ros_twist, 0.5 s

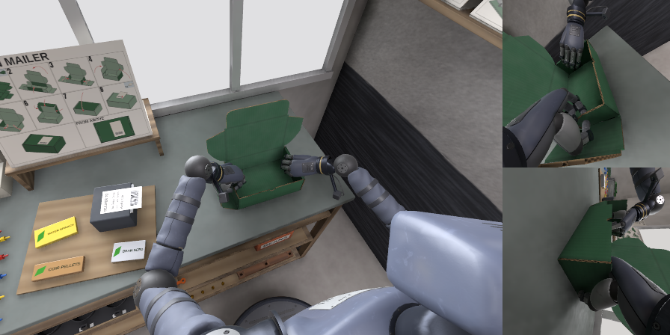R 603 -129 23, 71 7 -70, -3 100 7, 6, tips 14 35 124, 21 55 125, 4 57 125, -13 59 121, -28 59 109. L 547 100 30, 2 0 -100, -33 94 -1, 0, tips 17 -36 106, 20 -52 108, 7 -45 63, -10 -43 56, -22 -42 50. Base. Camera 93 216 810, 55 -21 -81, -27 -96 7

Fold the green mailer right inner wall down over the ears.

right_twist: {linear: {x: 0.000, y: 0.000, z: 0.000}, angular: {x: 0.00, y: 0.00, z: 0.00}}
right_gripper: {position: 0.000}
right_thumb: {thumb_x: 0.000, thumb_y: 0.000, thumb_z: 0.000}
right_index: {index_x: 0.000, index_y: 0.000, index_z: 0.000}
right_middle: {middle_x: 0.000, middle_y: 0.000, middle_z: 0.000}
right_ring: {ring_x: 0.000, ring_y: 0.000, ring_z: 0.000}
right_little: {little_x: 0.000, little_y: -0.003, little_z: 0.001}
left_twist: {linear: {x: 0.000, y: 0.000, z: 0.000}, angular: {x: 0.00, y: 0.00, z: 0.00}}
left_gripper: {position: 0.017}
left_thumb: {thumb_x: 0.002, thumb_y: 0.020, thumb_z: 0.001}
left_index: {index_x: -0.004, index_y: -0.030, index_z: 0.000}
left_middle: {middle_x: 0.000, middle_y: 0.001, middle_z: 0.015}
left_ring: {ring_x: 0.000, ring_y: 0.004, ring_z: 0.014}
left_little: {little_x: 0.002, little_y: 0.006, little_z: 0.020}
cmd_vel: {linear: {x: 0.000, y: 0.000}, angular: {z: 0.000}}
